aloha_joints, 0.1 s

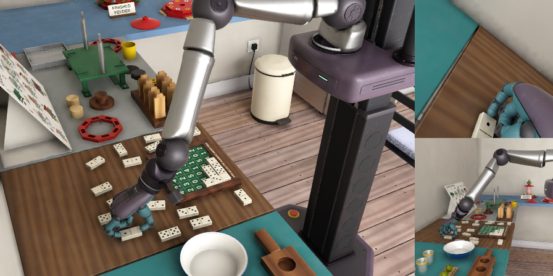R joints 8 86 34 68 61 -30 -81, 697 113 4, 0 0 -100, 100 -8 0, 29, tips 16 17 107, 16 77 108, 6 44 71, -10 40 64, -21 40 58. Torso joints 812. Base. Camera 910 896 869, -38 -72 -58, -89 45 3
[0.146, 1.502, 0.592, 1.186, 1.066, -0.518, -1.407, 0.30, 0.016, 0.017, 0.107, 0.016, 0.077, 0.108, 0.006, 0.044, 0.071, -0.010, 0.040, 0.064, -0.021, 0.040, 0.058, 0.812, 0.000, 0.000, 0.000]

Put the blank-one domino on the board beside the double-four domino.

[0.145, 1.499, 0.593, 1.188, 1.067, -0.519, -1.407, 0.14, 0.016, 0.023, 0.106, 0.017, 0.070, 0.107, 0.006, 0.044, 0.068, -0.010, 0.040, 0.061, -0.021, 0.040, 0.056, 0.812, 0.000, 0.000, 0.000]
